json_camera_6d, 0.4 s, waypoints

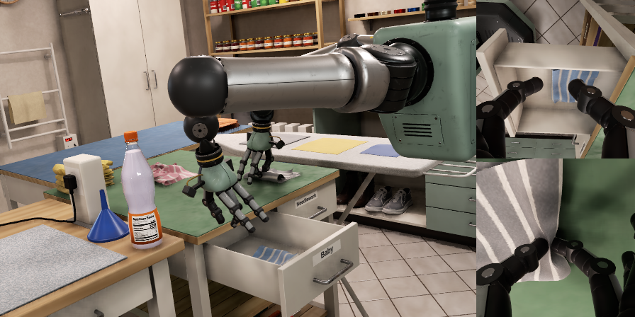R 75 48 1699, -1 95 30, -67 22 -71, 0, tips 0 -16 144, 23 81 144, 0 1 145, -23 81 144. L -26 141 1183, 23 91 35, -70 -10 70, 26, tips 0 23 145, 23 -103 129, 0 -21 146, -23 -103 129. Base. Camera 1347, -10 -97 -24
{"right": {"position": [0.075, 0.048, 1.699], "rotation": [0.740, 0.207, -0.640, -0.673, 0.219, -0.707], "gripper": 0.000, "thumb": [0.000, -0.016, 0.144], "index": [0.023, 0.081, 0.144], "middle": [0.000, 0.001, 0.145], "ring": [-0.023, 0.081, 0.144]}, "left": {"position": [-0.026, 0.141, 1.183], "rotation": [-0.674, 0.408, -0.616, -0.703, -0.098, 0.705], "gripper": 0.026, "thumb": [0.000, 0.023, 0.145], "index": [0.023, -0.103, 0.129], "middle": [0.000, -0.021, 0.146], "ring": [-0.023, -0.103, 0.129]}, "base": [0.000, 0.000, 0.000]}

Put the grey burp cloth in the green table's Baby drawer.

{"right": {"position": [0.044, 0.060, 1.668], "rotation": [0.738, 0.219, -0.638, -0.674, 0.200, -0.711], "gripper": 0.000, "thumb": [0.000, -0.007, 0.139], "index": [0.023, 0.078, 0.145], "middle": [0.000, -0.015, 0.136], "ring": [-0.023, 0.078, 0.145]}, "left": {"position": [-0.026, 0.141, 1.183], "rotation": [-0.674, 0.408, -0.615, -0.703, -0.098, 0.705], "gripper": 0.026, "thumb": [0.000, 0.023, 0.145], "index": [0.023, -0.102, 0.130], "middle": [0.000, -0.021, 0.147], "ring": [-0.023, -0.102, 0.129]}, "base": [0.000, 0.000, 0.000]}
